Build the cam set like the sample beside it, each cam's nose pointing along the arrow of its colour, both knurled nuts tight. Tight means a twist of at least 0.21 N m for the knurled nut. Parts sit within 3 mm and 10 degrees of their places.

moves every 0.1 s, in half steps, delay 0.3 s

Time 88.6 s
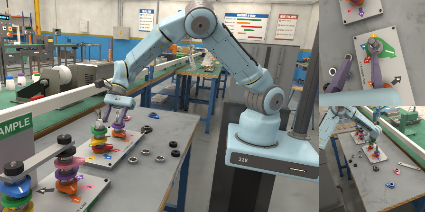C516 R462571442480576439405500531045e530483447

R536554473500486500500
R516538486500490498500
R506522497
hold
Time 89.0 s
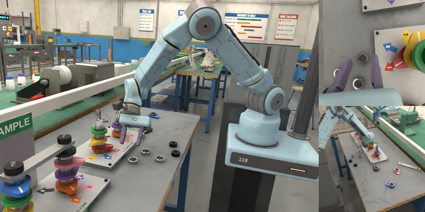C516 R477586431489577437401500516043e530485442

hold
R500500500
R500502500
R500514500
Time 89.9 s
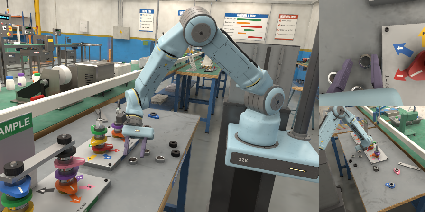C516 R479595429493577437401501512043e527490441

hold
hold
hold
hold
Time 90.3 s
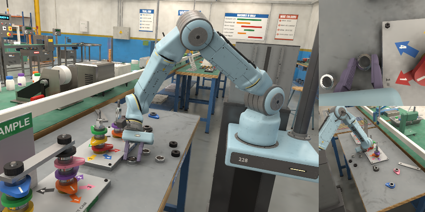C516 R479598429492577437401500512033e525493441

R498478500500498500500
R496452499500492500500
R488422500500482500500
R475404503500474500500
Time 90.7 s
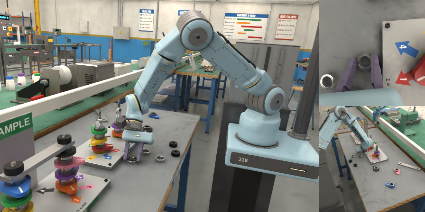C516 R479598429492577437401500512032e525493441

R465396507500470498500
R454392510500468500500
R444398514500468500500
R435404515498468500500
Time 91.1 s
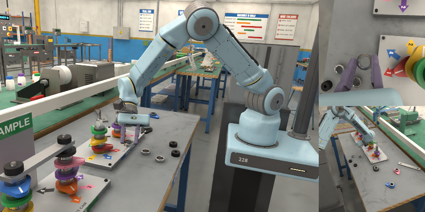C516 R476580430502577436400500497032e529485444

R433430517498472500500
R433456517500476500500
R442478514500482500500
R456492510498488500500
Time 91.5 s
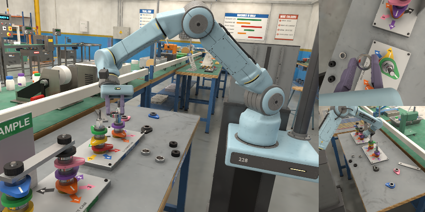C516 R463558433517577439404500473032e528484452

R475500505498492500500
R492502501
hold
hold
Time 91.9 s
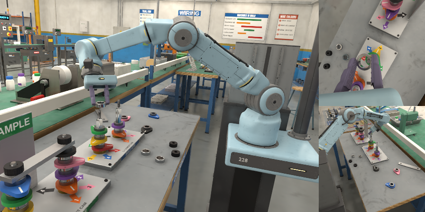C516 R451553436525577442408500462032e518495459

R500522500
R500540500
R500548500
R500544500502500502500
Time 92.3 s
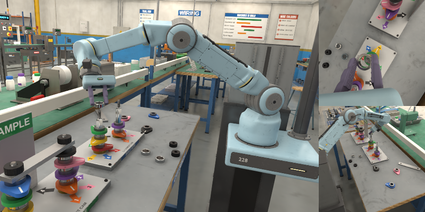C516 R451554436525577442408500461032e517497459

R500536500
R500528500
R500526502
R500524500
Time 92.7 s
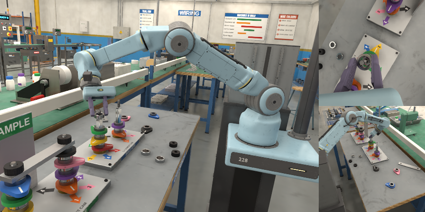C516 R451564436525578442408500461032e515500458

R500524500
R500524500500500500512
R498514498
R496504497
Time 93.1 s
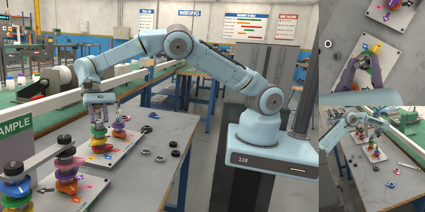C516 R451569436525578442408500461032e514502458

hold
hold
hold
R500478500500498500500
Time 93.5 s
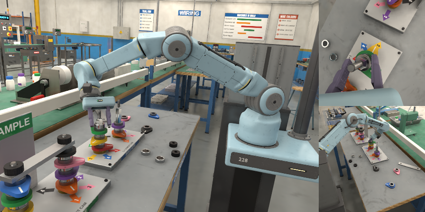C516 R451572436525578442408500461044e513504457

R502452498500494500500
R510420497500490500500
R525406497500488500500e527454498
R557436496498488500500
R586482492498488498500
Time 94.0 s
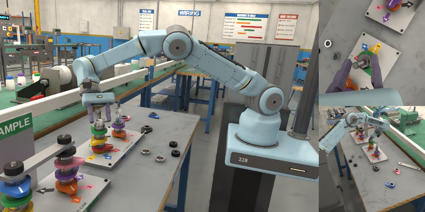C516 R451567436526578443409500459044e514502458

R596518489500488498500
R596552491500486500500
R594576491500486500500
R590580492500486498500
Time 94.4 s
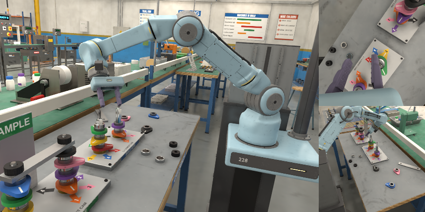C516 R462554435531577445413500451044e523489456

R588580492502484498500
R586582492502484500500
R580578493500486500500
R567570495500488500500
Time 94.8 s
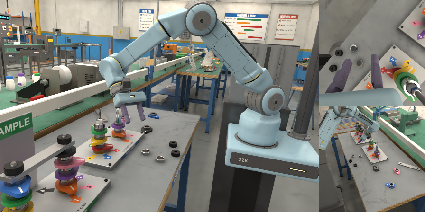C516 R483568432537577448418500442044e530482452

R549560497500490500500
R529544496500494500500
R512528498
R504510501502498498500
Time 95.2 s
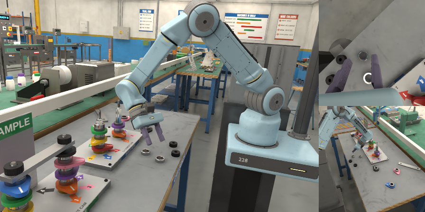C516 R500585431542577452425500434044e530484447

hold
R500500500500500500500
hold
hold
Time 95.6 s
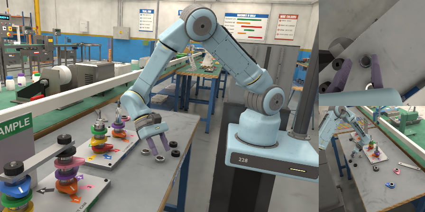C516 R504592430544577454427500431044e528487446

R500514502
R500528502
R498530502
R498522500500500500478
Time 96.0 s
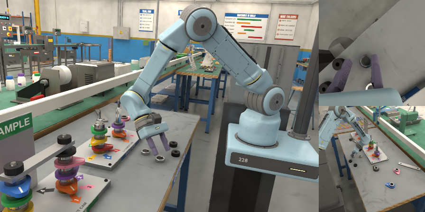C516 R504592430544577454427500431044e528487446

R500514500
hold
hold
R498476502500494500500
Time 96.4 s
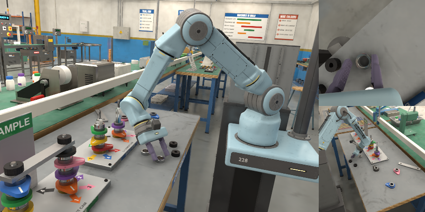C516 R504597431544577454427500431042e525491445

R493450507500482500500
R481426522500464500500
R467416536500446500500
R453412552500434500500
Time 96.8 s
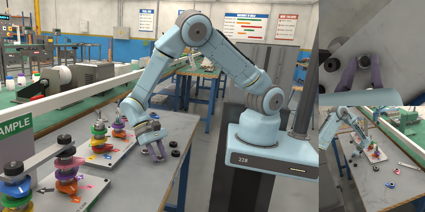C516 R504596431545577454428500430032e525490445

R443414563500428500500
R438422570500428500500
R436426572500430498500
R431430577500428498500
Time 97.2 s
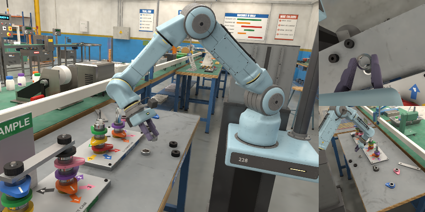C516 R497579438558577474459500409032e527485450

R431438579500428500500
R435452576500436500500
R440466569500446498500
R453484552500458498500
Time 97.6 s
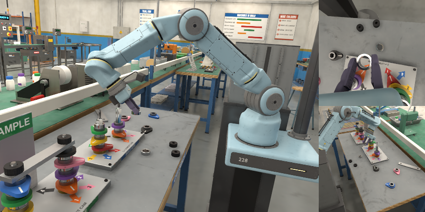C516 R485564452564577504505501400032e523488457

R467494536500472500500
R485500518500486500500
R495502507
hold
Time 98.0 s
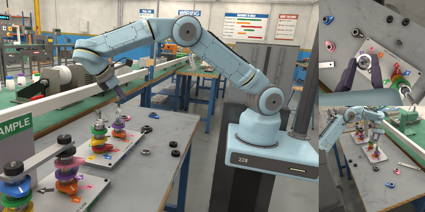C516 R470554469555577533550501413032e519493459

hold
R500518500
R500538500
R498546500
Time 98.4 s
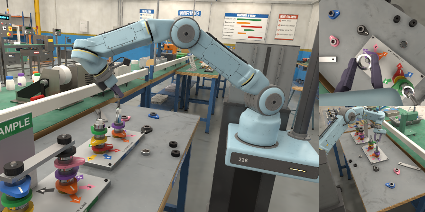C516 R468554471553577536555501417032e519494459

R500542498
R500534498
R500526500
R500524500
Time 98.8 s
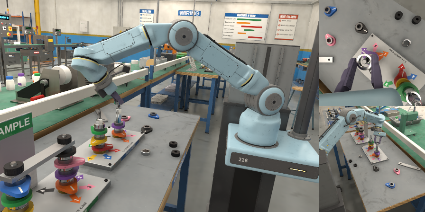C516 R468560471553576536555501417032e517496459

R500528500
R500536500
R500544500
R500542500
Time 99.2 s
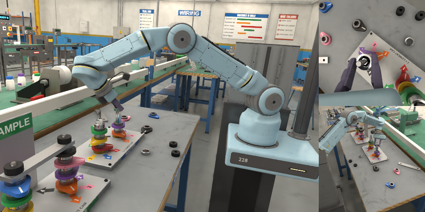C516 R468567471553577536555501416032e516499459

R500534500
R500522500
R500514500500500500512
R502506498
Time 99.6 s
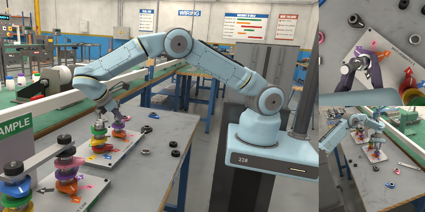C516 R468576471553576536555501416032e514503459

R503502496
hold
hold
hold
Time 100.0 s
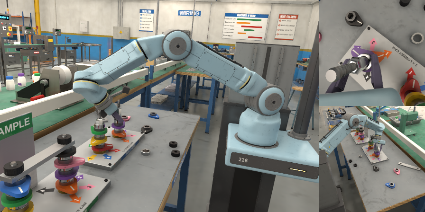C516 R468579471553577536555501416044e513504459

R482486487500490500500
R460470480500478500503
R436456497500466500500
R425452532500456500500
R455478575500454500500
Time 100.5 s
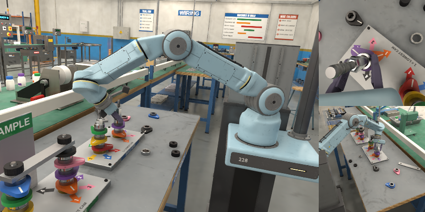C516 R467578470552577538557501418044e513505458

R493506608500454500500e517446555
R518522622500456500500e527428568
R526528621500454502500e531430567
R530530617500452502500e534438563
